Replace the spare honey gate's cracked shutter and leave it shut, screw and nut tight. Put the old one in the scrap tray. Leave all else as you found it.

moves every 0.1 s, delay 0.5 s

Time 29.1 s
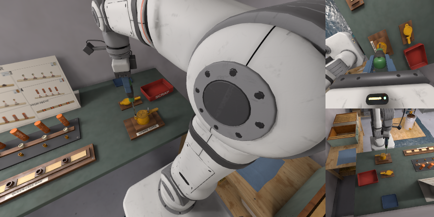C547 R465578350500600500481500598031e518516273

R500502499500437500500
R500502500500437500500
R500502500500436500500
R499502500500436500500
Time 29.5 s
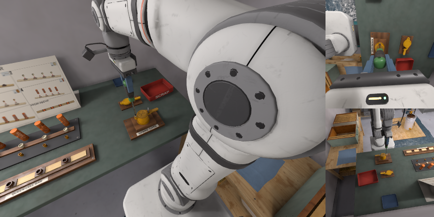C547 R465578350500600500432500574031e518516273

R499502500500436500500
R499502500500436500500
R499502500500436501500
R499502500500437501500
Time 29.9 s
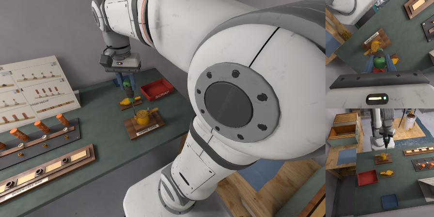C547 R465578350500600500400500494031e518516273

R498502500500437500500
R498502500500436500500
R498502500500436500500
R498502500499436501500
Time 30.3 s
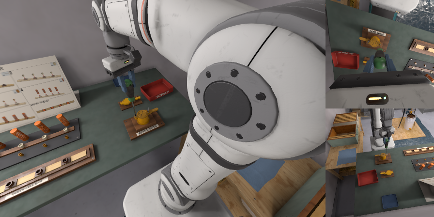C547 R466578350500600500452500412031e518516273

R498502500499436500500
R498502499500436500500
R498502499500436501500
R498502499499436500500
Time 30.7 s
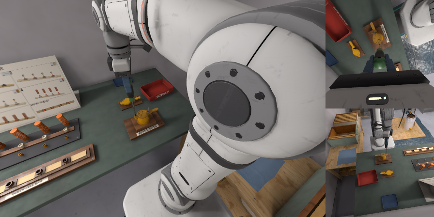C547 R466578350500600501538500408031e518516273

R498502499499441500500
R498499499500461500500
R499496499500488500500
R499496499500521500500
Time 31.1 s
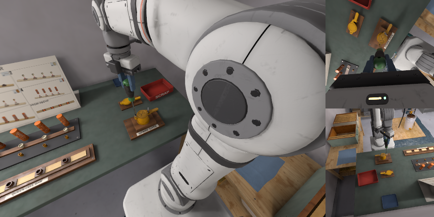C547 R465578351500600501596500472031e518516273

R500498500500547500500
R500500499500559500500
R500500499500562500500
R500500499500562499500
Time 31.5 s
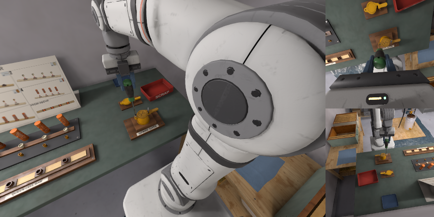C547 R465578351500600500593500536031e518516274

R500500499500563499500
R499500499500563500500
R499500499500562500500
R500500499500562500500
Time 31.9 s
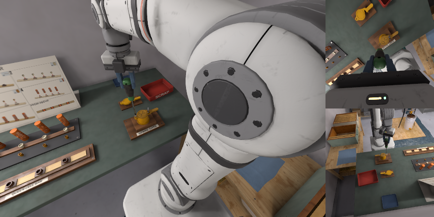C547 R465577351500600500599500484031e518516273

R499501499500563499500
R499500498500563499500
R499500498500562500500
R499500499500562500500
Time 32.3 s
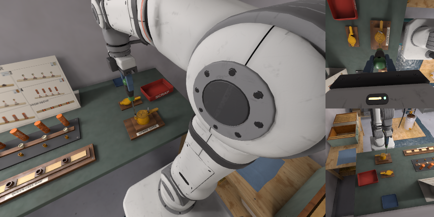C547 R466577350500600500539500408031e518516273

R498500499500563500500
R498500499500563500500
R498500499500562500500
R499500499500562500500
